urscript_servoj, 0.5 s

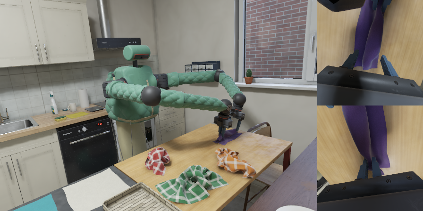R joints 92 7 -106 83 -79 76 -16, 746 197 172, -14 0 -99, 99 0 -14, 12. L joints 93 60 -106 103 104 -67 -53, 744 334 182, -7 -31 -95, -100 2 6, 64. Torso joints 690. Base. Camera 1499 -897 707, -77 60 -23, 62 78 -8
servoj([1.6000, 0.1139, -1.8450, 1.4528, -1.3743, 1.3315, -0.2751]) # right
rq_move(227) # right
servoj([1.6147, 1.0545, -1.8576, 1.8037, 1.8205, -1.1678, -0.9206]) # left
rq_move(106) # left
set_torso([0.690])
set_base([0.000, 0.000, 0.0000])

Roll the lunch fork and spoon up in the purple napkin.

rq_move(240) # right
servoj([1.5881, 1.0455, -1.8594, 1.7992, 1.8044, -1.1443, -0.9173]) # left
set_base([0.000, 0.000, 0.0005])
